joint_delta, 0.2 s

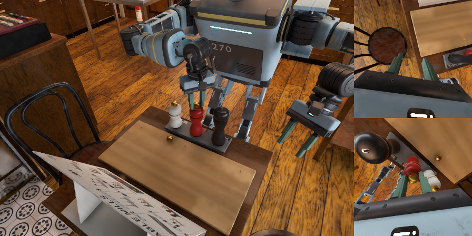R joints 114 14 -83 101 87 -97 34, 444 1 929, 0 0 -100, 80 -61 0, 31. L joints 119 77 -89 121 -98 64 -160, 503 337 946, 43 -21 -88, -43 -90 0, 50. Torso joints 388. Base. Camera 1007 301 1430, -61 -43 -66, -54 84 -5

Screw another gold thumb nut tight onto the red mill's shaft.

R502502498501502504224500 B500500500
